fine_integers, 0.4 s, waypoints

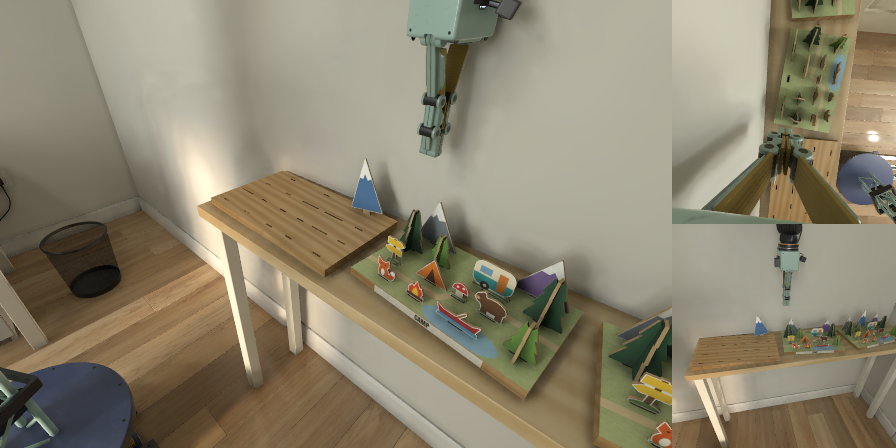R 886 369 982, -1 1 -100, -55 -83 0, 0. Camera 845 -232 1184, -18 82 -54, 98 21 0
88567,36853,98194,-30031,9070,216,0

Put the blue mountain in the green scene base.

75229,45127,95475,-30572,8611,-2444,3600
